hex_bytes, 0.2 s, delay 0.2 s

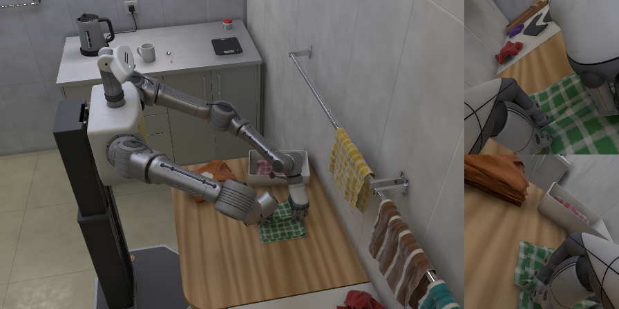R 89 1384 1264, 0 100 0, 14 0 99, 0, tips 17 38 134, 25 53 135, 5 54 135, -11 53 132. L 219 1383 1278, -1 100 0, -29 0 96, 0, tips 17 -40 134, 25 -56 136, 7 -56 135, -12 -51 131. Base. Camera 1400, -2 63 77, 100 3 0

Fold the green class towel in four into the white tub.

8038027C1800800800FFF8008008008008008008008008008008008007F87FF7BA8037F680DFFF800800800800800800800800800800800800800800800
